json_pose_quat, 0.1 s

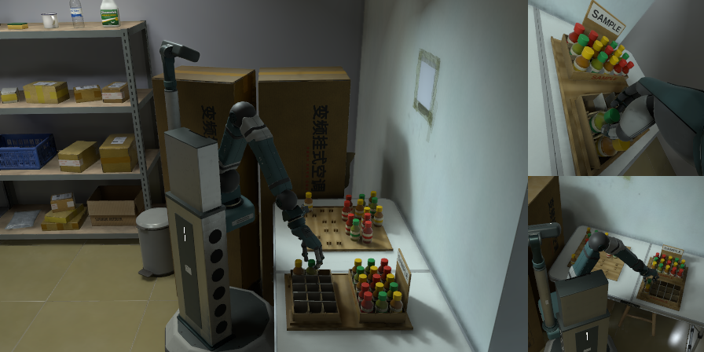R 56 -505 100, 1 -2 -100, -5 -100 2, 39, tips 15 20 124, 21 74 125, 4 73 125. Base. Camera -965 -1462 1063, 59 70 -41, 76 -65 -2
{"arm": {"position": [0.056, -0.505, 0.100], "rotation": [0.012, 1.000, -0.024, 0.003], "gripper": 0.039, "thumb": [0.015, 0.020, 0.124], "index": [0.021, 0.074, 0.125], "middle": [0.004, 0.073, 0.125]}, "base": [0.000, 0.000, 0.000]}

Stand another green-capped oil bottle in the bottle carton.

{"arm": {"position": [0.056, -0.506, 0.107], "gripper": 0.038, "index": [0.021, 0.074, 0.126], "middle": [0.004, 0.074, 0.125]}}
